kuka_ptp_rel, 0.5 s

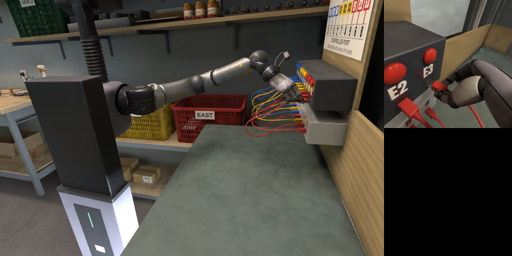R joints 89 25 -111 88 79 -59 67, 169 -709 296, 13 -61 -78, -96 -26 5, 3, tips 16 28 104, 13 51 105, 6 38 53, -8 37 47. Torso joints 740. Base. Camera -621 -619 521, 86 33 -39, 33 -94 -7

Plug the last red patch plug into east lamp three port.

PTP_REL {A1 -1.45, A2 2.38, A3 -1.59, A4 -7.16, A5 -6.05, A6 -5.86, A7 12.58}
GRIP(0.0)
SET_thumb({thumb_x -0.6, thumb_y 2.8, thumb_z -0.7})
SET_index({index_x 0.0, index_y -1.9, index_z -1.0})
